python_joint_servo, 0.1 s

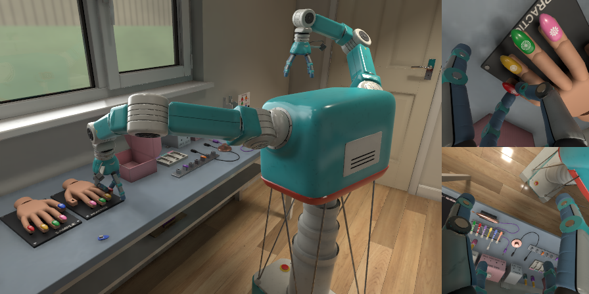R joints 126 68 -68 109 133 -106 -12, 328 -186 372, 0 0 -100, 0 100 0, 126, tips 0 -73 123, 72 0 123, 0 72 123, -72 0 123. L joints 55 106 -72 90 109 -58 -77, 399 628 46, 16 -1 -99, -30 95 -6, 4, tips 0 9 122, 76 0 121, 0 -9 122, -77 0 121. Torso joints 303. Base. Camera -557 834 560, 76 -53 -37, -57 -82 0
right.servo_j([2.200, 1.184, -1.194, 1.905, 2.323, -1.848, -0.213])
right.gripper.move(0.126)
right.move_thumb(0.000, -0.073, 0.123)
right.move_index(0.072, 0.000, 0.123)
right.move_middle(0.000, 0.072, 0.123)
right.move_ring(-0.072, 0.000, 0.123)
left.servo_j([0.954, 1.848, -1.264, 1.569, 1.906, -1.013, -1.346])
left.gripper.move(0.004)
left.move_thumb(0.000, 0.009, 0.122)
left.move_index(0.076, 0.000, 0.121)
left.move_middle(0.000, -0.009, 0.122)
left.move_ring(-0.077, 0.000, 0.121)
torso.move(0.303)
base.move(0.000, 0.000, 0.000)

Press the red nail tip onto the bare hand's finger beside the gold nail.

right.servo_j([2.201, 1.182, -1.194, 1.903, 2.322, -1.849, -0.214])
left.servo_j([0.952, 1.842, -1.267, 1.567, 1.905, -1.010, -1.346])
left.gripper.move(0.000)
left.move_thumb(0.000, -0.003, 0.116)
left.move_index(0.075, 0.000, 0.122)
left.move_middle(0.000, 0.007, 0.112)
left.move_ring(-0.076, 0.000, 0.122)
